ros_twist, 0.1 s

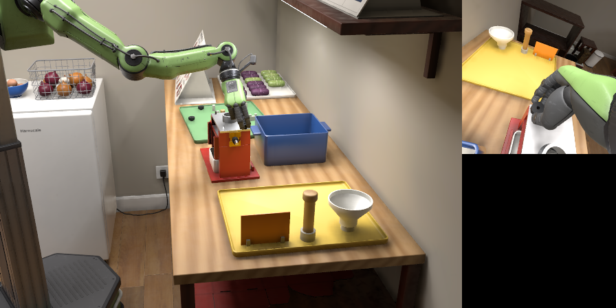R 483 -646 194, 24 -8 -97, -63 -77 -9, 17, tips 12 31 124, 25 62 125, 6 65 125, -10 43 55. Base. Camera -498 -1822 763, 57 72 -40, 78 -62 -1

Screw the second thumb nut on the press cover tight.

twist: {linear: {x: 0.000, y: 0.000, z: 0.000}, angular: {x: 0.00, y: 0.00, z: 0.00}}
gripper: {position: 0.002}
thumb: {thumb_x: -0.054, thumb_y: -0.156, thumb_z: 0.080}
index: {index_x: 0.024, index_y: 0.081, index_z: 0.027}
middle: {middle_x: 0.006, middle_y: 0.083, middle_z: 0.038}
ring: {ring_x: 0.000, ring_y: 0.000, ring_z: 0.000}
cmd_vel: {linear: {x: 0.000, y: 0.000}, angular: {z: 0.00}}
